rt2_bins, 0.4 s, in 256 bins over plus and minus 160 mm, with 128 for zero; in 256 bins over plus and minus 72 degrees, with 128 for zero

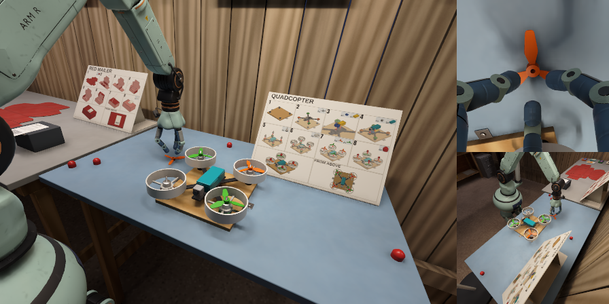R 475 34 50, 0 0 -100, 70 -71 0, 28, tips 0 -22 146, 19 11 147, -19 11 147. Base. Camera -109 -419 406, 83 33 -45, 40 -92 7

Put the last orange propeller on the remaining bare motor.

0 129 130 117 128 128 136 205 128 128 128 128 128 128 128 128 128 128 128 128
